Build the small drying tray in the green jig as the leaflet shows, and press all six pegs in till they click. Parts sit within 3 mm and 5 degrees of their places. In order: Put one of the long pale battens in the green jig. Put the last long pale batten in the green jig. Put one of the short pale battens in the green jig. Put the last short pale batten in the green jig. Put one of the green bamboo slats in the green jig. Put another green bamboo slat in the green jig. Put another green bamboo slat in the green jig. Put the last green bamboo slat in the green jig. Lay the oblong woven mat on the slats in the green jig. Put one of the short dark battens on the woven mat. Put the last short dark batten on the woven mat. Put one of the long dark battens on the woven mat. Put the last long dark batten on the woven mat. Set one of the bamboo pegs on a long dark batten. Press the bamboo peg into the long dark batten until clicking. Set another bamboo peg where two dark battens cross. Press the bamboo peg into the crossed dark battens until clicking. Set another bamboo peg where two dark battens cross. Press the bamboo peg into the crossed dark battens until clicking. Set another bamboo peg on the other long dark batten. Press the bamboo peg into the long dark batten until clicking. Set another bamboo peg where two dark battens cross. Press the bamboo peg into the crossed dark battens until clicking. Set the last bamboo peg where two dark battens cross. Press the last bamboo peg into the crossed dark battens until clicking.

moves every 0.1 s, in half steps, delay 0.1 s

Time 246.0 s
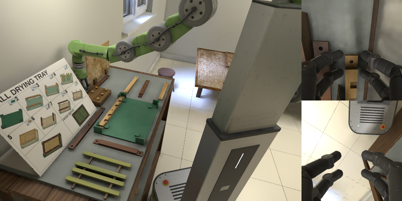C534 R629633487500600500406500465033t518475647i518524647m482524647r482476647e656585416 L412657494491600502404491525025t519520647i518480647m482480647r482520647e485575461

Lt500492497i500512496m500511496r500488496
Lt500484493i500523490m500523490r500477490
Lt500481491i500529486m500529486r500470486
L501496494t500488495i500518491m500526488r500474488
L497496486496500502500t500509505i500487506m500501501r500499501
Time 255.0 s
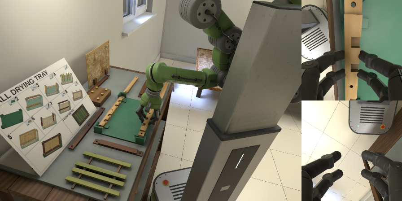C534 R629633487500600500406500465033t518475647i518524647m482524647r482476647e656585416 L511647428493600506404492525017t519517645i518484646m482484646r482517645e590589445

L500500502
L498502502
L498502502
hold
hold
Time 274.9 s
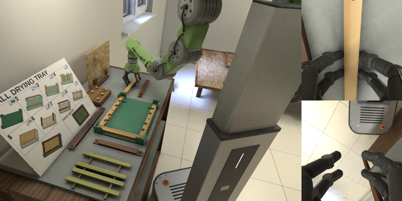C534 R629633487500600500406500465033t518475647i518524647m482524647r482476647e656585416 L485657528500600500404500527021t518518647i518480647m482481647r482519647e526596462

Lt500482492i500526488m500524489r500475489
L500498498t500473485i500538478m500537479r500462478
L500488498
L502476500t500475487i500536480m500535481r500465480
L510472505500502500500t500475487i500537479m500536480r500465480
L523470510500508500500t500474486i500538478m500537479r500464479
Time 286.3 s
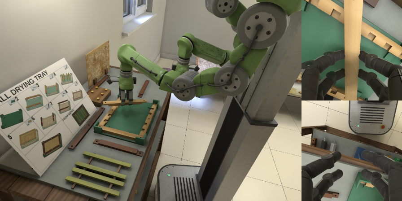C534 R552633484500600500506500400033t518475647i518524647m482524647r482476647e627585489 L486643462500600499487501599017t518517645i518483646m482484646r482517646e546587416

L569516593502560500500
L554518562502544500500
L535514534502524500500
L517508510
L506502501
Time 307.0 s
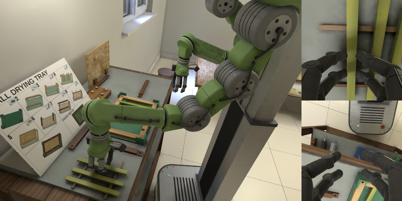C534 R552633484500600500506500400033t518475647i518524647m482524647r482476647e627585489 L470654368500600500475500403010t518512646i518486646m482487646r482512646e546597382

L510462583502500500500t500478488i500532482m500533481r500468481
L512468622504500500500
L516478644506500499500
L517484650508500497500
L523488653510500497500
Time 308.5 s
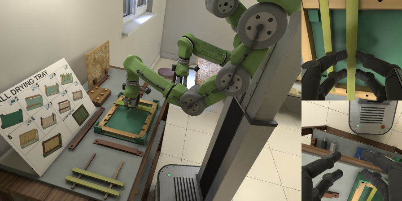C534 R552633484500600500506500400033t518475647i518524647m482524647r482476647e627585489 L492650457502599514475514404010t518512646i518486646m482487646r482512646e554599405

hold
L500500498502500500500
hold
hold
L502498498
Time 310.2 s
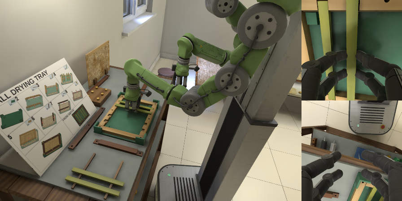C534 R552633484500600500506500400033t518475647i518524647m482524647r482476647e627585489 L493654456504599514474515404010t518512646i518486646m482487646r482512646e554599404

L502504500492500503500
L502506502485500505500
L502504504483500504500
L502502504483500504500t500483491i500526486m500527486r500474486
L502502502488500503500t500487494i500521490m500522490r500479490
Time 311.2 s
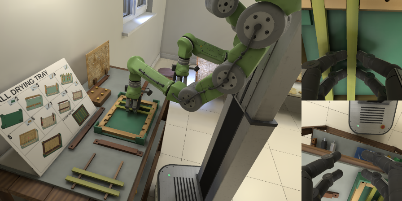C534 R552633484500600500506500400033t518475647i518524647m482524647r482476647e627585489 L493655457500600499474500403011t518513646i518486646m482487646r482513646e552598409

Li500514494m500515494
Lt500493497i500511496m500511496r500488496
Lt500498499i500504499m500504499r500496499
L502498498t500501500i500499500m500499500r500501500
Lt500501500i500499500m500499500r500501500
Lt500502500i500498500m500498500r500502500
L500496498t500502500i500498500m500498500r500502500
L500490498t500505500i500495500m500495500r500506500
L500482500t500505500m500495500
L502474500
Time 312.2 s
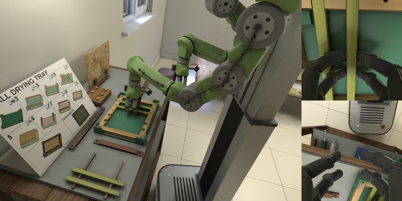C534 R552633484500600500506500400033t518475647i518524647m482524647r482476647e627585489 L493654457500600500474500403021t518518646i518482646m482482646r482518647e552598409

L500466498
L499464492
L491474467m500499500
L482486438t500501501m500501500r500499500
L470494402t500497499i500505499m500506498r500494498
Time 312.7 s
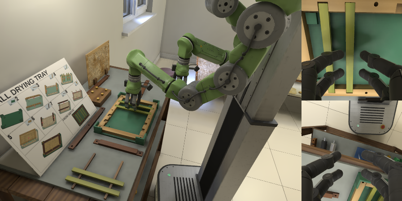C534 R552633484500600500506500400033t518475647i518524647m482524647r482476647e627585489 L491647453500600500474500403026t518521646i518479646m482479646r482521647e553597406

L460496375t500499500i500500501m500501500r500499500
L454498359
L450500356t500501501i500498501
L450504356
L452506355
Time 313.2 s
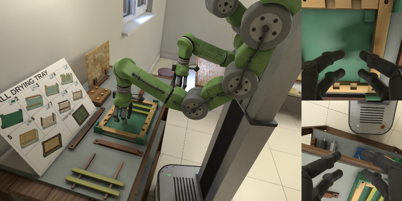C534 R552633484500600500506500400033t518475647i518524647m482524647r482476647e627585489 L481647419500600501474501403024t518520646i518480647m482480646r482520647e552598395

L456506355500500502500m500499500
L462506354
L469508350
L475508351
L480510359
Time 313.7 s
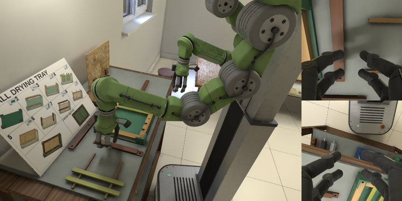C534 R552633484500600500506500400033t518475647i518524647m482524647r482476647e627585489 L471648381500600501474501403025t518520647i518480647m482480646r482520647e547596384

L484510376
L489512410
L493508447
L498506478
L501500494
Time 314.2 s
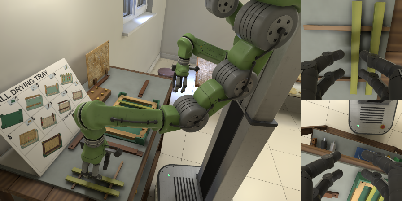C534 R552633484500600500506500400033t518475647i518524647m482524647r482476647e627585489 L468651357500600501474501403025t518520647i518480647m482479646r482520647e542594377

hold
hold
hold
hold
L502508502500498500500
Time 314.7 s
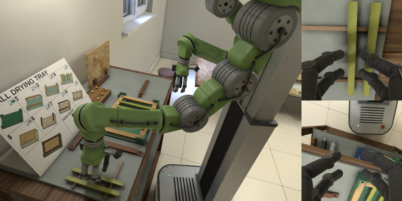C534 R552633484500600500506500400033t518475647i518524647m482524647r482476647e627585489 L468651357500600500474500403025t518520647i518480647m482479646r482520647e542594377

L504516504
L504522504
L504520502498500500500t500497500i500504500m500502500r500497500
L504516502t500495500i500506500m500505500r500495500
L504510504t500495500r500495500
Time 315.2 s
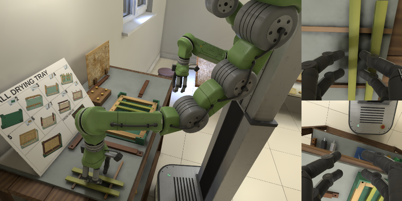C534 R552633484500600500506500400033t518475647i518524647m482524647r482476647e627585489 L468656358500600500475500403020t518518647i518482647m482481646r482518647e543595378

Lt500495500i500506500m500505500r500495500
L502500502t500495500m500505500r500495500
Lt500499499i500502499m500501500r500499499
Lt500488494i500519491m500517493r500482492
Lt500478488i500532481m500530483r500469482
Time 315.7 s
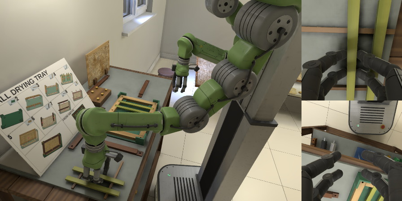C534 R552633484500600500506500400033t518475647i518524647m482524647r482476647e627585489 L469657358500600500475500403012t518514646i518486647m482485646r482514646e543596378

Lt500476487i500535479m500533480r500467480
L502488502t500476487i500535479m500534480r500466480
L502478504t500474486i500537477m500535478r500465478
L502472516502500500500t500473485i500538476m500536477r500463477
L502472536i500538475
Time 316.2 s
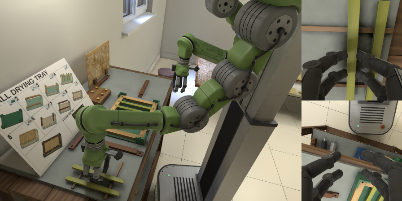C534 R552633484500600500506500400033t518475647i518524647m482524647r482476647e627585489 L469654359500600500475500403009t518513646i518487646m482487645r482512645e543595378

L505468575506500499500
L507466611510500497500
L513468634512500497500
L516470642514500497500
L526480645516500498500t500474486i500538476m500536478r500464478
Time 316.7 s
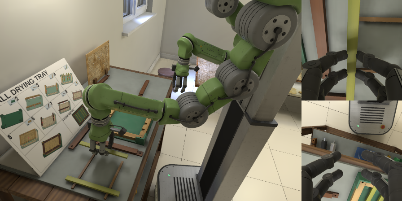C534 R552633484500600500506500400033t518475647i518524647m482524647r482476647e627585489 L470646387501600508475508404009t518512645i518487646m482487645r482512645e546596386

L536492646516500498500
L550508644
L556518638
L555522628
L551524614
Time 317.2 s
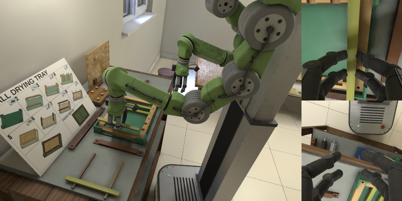C534 R552633484500600500506500400033t518475647i518524647m482524647r482476647e627585489 L481648424502599514475514404009t518512646i518487646m482487645r482512645e553599395

L536522582
L521516548t500475486i500537477m500535478r500465478
L510510521
hold
hold
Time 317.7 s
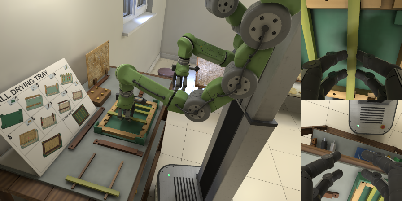C534 R552633484500600500506500400033t518475647i518524647m482524647r482476647e627585489 L486652436502599515475515404009t518512645i518487646m482487645r482512645e555600397

L500498498502500500500
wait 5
L500500498
hold
hold
hold
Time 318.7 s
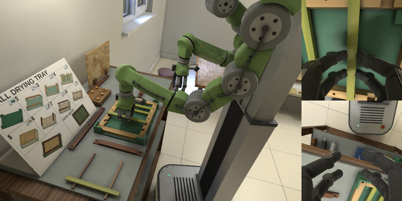C534 R552633484500600500506500400033t518475647i518524647m482524647r482476647e627585489 L486652436502599515475516404009t518512645i518487646m482487645r482512645e555600397

L504502498500498498500
L506506499502498498500
L504508498
L502508498
L504506498
L506502499
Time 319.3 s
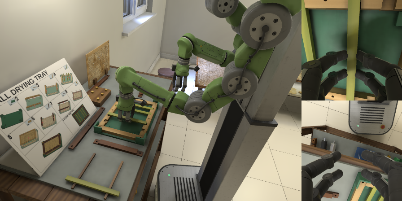C534 R552633484500600500506500400033t518475647i518524647m482524647r482476647e627585489 L487653436503599516476517404009t518512645i518487646m482487645r482512645e556601397

L504500498500500498500t500474486i500538476m500536477
L502500498
L500502496498500498500
L500504496
L500504500494500501500
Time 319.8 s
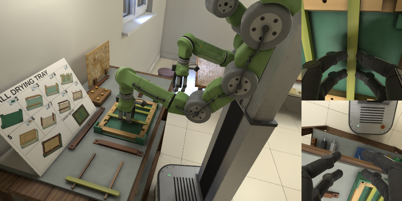C534 R552633484500600500506500400033t518475647i518524647m482524647r482476647e627585489 L487654435505599516476516404009t518512646i518487646m482487645r482512645e555601397

L500504502490500503500
L502504504483500504500
L502504504483500504500t500477488i500534480m500533481r500468482
L502504502485500505500t500481491i500529485m500527486r500474487
L502502502490500503500t500484493i500525488m500523489r500478490
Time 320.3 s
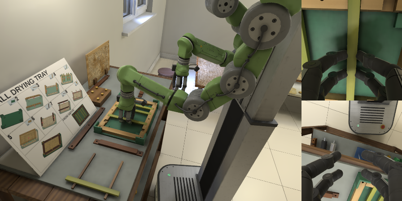C534 R552633484500600500506500400033t518475647i518524647m482524647r482476647e627585489 L487655436502600505476505403009t518513646i518487646m482487645r482512645e555600399

L502500500t500486494i500522490m500520490r500481491
Lt500488495i500519492m500518492r500483493
Lt500489496i500517493m500515494r500485494
Lt500490496i500516493m500514494r500487494
Lt500493497i500511495m500510496r500490496
Lt500497499i500504499m500504499r500496499
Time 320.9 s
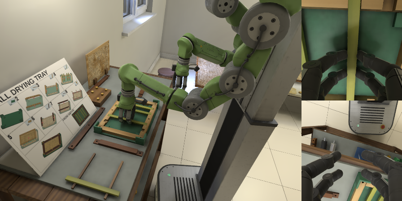C534 R552633484500600500506500400033t518475647i518524647m482524647r482476647e627585489 L487655436501600501476501403011t518514646i518487646m482486646r482513646e555600400

Lt500501500i500499500m500499500r500500501
L502498498t500501500i500499500r500501500
Lt500502500i500499500m500499500r500502500
L500496500t500502499i500498499m500498499r500502499
L500492500t500505500i500494500m500495500r500506500
L500480500t500505500m500494500
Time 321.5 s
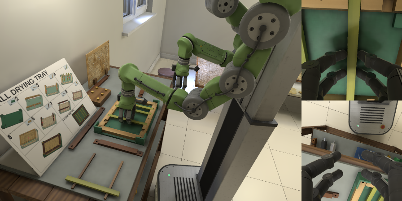C534 R552633484500600500506500400033t518475647i518524647m482524647r482476647e627585489 L487655436501600501476501403018t518517646i518483646m482483646r482517646e555600400

L500470498m500496501
L498464496
L493468487r500501500
L476480461
L457494429498500500500t500498500i500502500m500502500r500498500
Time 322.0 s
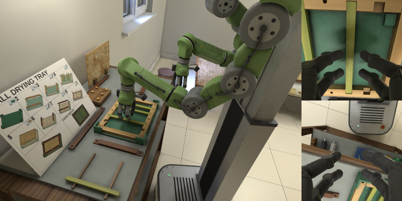C534 R552633484500600500506500400033t518475647i518524647m482524647r482476647e627585489 L485648432501600501476501403026t518521646i518479647m482479647r482521647e553598399

L444502396t500496499i500507498m500507498r500493498
L443506372498502502500t500499500i500502500m500502500r500498500
L452510355t500495499i500508498m500508498r500492498
L465512348t500501501i500498501m500498501r500502501
L473510345
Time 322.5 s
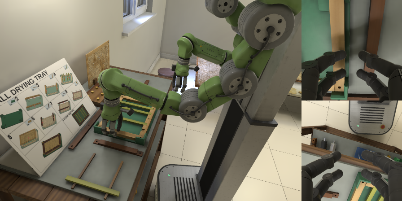C534 R552633484500600500506500400033t518475647i518524647m482524647r482476647e627585489 L472650400501600501475501403016t518517646i518485645m482485645r482515645e548597391

L479506347
L481502347t500501500
L481498347
L480496359
L484498378
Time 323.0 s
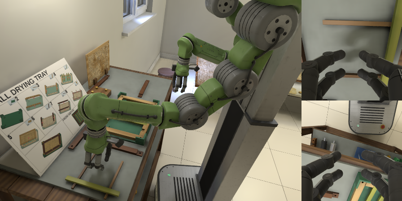C534 R552633484500600500506500400033t518475647i518524647m482524647r482476647e627585489 L467650361500600501475501403022t518519646i518481647m482481647r482519647e542594378

L490502417
L495504453
L498504482
L500500496
hold
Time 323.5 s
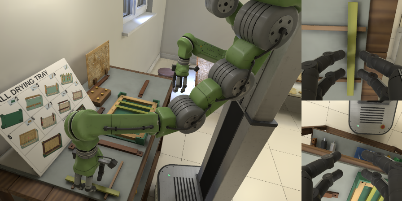C534 R552633484500600500506500400033t518475647i518524647m482524647r482476647e627585489 L466651348500600500475500403022t518519646i518481647m482481647r482519647e538592373

hold
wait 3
L502498502
hold
hold
hold
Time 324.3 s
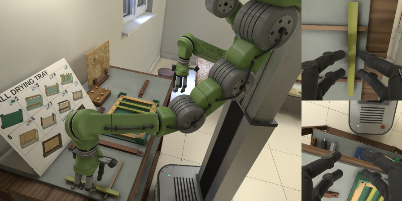C534 R552633484500600500506500400033t518475647i518524647m482524647r482476647e627585489 L466651348500600500475500403022t518519646i518481647m482481647r482519647e538592373

L502502500
L502508500500502502500
L502518502
L504526502t500498500i500503500m500503500r500497500
L502522500t500495500i500505500m500505500r500495500
L502514500r500495500
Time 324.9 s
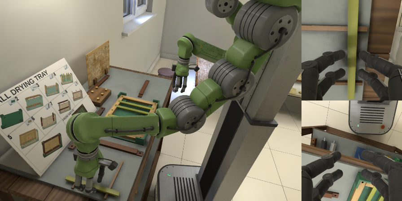C534 R552633484500600500506500400033t518475647i518524647m482524647r482476647e627585489 L466656348500600500474500403020t518518646i518482647m482482647r482518647e539593373

L502506500t500495500i500505500m500505500r500495500
Lt500495498i500508497m500508497r500492497
Lt500483492i500525487m500525487r500475487
Lt500473484i500538475m500538475r500462475
Lt500474485i500537476m500537476r500463476
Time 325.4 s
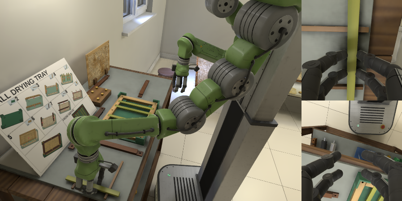C534 R552633484500600500506500400033t518475647i518524647m482524647r482476647e627585489 L466657348500600500474500403010t518513646i518487646m482487646r482513646e539593373

L502496500i500536477m500536477
L502488500t500474485i500538475m500538475r500462475
L502480502t500473484i500540474m500539474r500460474
L503470510i500540473m500540473r500460473
L504460522
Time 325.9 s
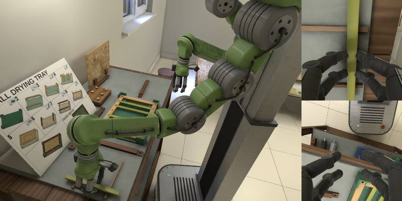C534 R552633484500600500506500400033t518475647i518524647m482524647r482476647e627585489 L466655349500600500474500403009t518512645i518487645m482487645r482512645e539593374

L507454549504500498500
L510456577506500499500
L510456605508500499500
L512458624510500497500
L511468632512500497500
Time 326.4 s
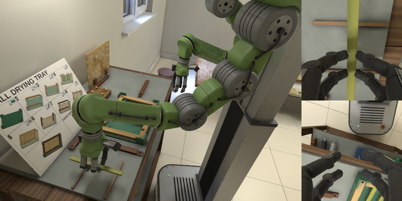C534 R552633484500600500506500400033t518475647i518524647m482524647r482476647e627585489 L467643367500600504474504403009t518512645i518487645m482487645r482512645e542593381

L513480636514500497500
L518494637514500497500
L525506635512500497500
L541522631508500497500
L554530622506500499500
